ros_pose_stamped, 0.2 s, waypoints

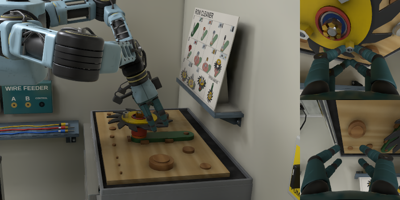R 450 -198 178, 42 0 -91, 0 100 0, 42, tips 19 -29 131, 19 29 131, -19 28 131, -19 -29 131. L 478 88 131, 35 17 -92, -42 91 0, 13, tips 19 14 130, 19 -15 130, -19 -5 128, -19 6 128. Base. Camera 217 -1198 563, 19 93 -30, 98 -19 4
right_pose: {position: {x: 0.4496, y: -0.1983, z: 0.1778}, orientation: {x: 0.000, y: 0.976, z: -0.001, w: 0.216}}
right_gripper: {position: 0.0418}
right_thumb: {thumb_x: 0.0190, thumb_y: -0.0291, thumb_z: 0.1308}
right_index: {index_x: 0.0186, index_y: 0.0289, index_z: 0.1308}
right_middle: {middle_x: -0.0186, middle_y: 0.0285, middle_z: 0.1308}
right_ring: {ring_x: -0.0186, ring_y: -0.0286, ring_z: 0.1309}
left_pose: {position: {x: 0.4777, y: 0.0877, z: 0.1307}, orientation: {x: -0.211, y: 0.957, z: 0.044, w: 0.194}}
left_gripper: {position: 0.0128}
left_thumb: {thumb_x: 0.0187, thumb_y: 0.0139, thumb_z: 0.1301}
left_index: {index_x: 0.0186, index_y: -0.0151, index_z: 0.1303}
left_middle: {middle_x: -0.0186, middle_y: -0.0047, middle_z: 0.1278}
left_ring: {ring_x: -0.0186, ring_y: 0.0056, ring_z: 0.1278}
base: {forward: 0.0000, left: 0.0000, turn_left: 0.000}

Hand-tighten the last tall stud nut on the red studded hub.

right_pose: {position: {x: 0.4493, y: -0.1983, z: 0.1780}, orientation: {x: 0.001, y: 0.976, z: 0.002, w: 0.217}}
right_gripper: {position: 0.0413}
right_thumb: {thumb_x: 0.0191, thumb_y: -0.0284, thumb_z: 0.1307}
right_index: {index_x: 0.0186, index_y: 0.0288, index_z: 0.1304}
right_middle: {middle_x: -0.0186, middle_y: 0.0288, middle_z: 0.1309}
right_ring: {ring_x: -0.0186, ring_y: -0.0289, ring_z: 0.1310}
left_pose: {position: {x: 0.4781, y: 0.0794, z: 0.1307}, orientation: {x: 0.069, y: 0.978, z: -0.013, w: 0.198}}
left_gripper: {position: 0.0000}
left_thumb: {thumb_x: 0.0186, thumb_y: -0.0037, thumb_z: 0.1220}
left_index: {index_x: 0.0186, index_y: 0.0103, index_z: 0.1175}
left_middle: {middle_x: -0.0186, middle_y: 0.0137, middle_z: 0.1164}
left_ring: {ring_x: -0.0186, ring_y: -0.0130, ring_z: 0.1172}
base: {forward: 0.0007, left: 0.0000, turn_left: -0.001}
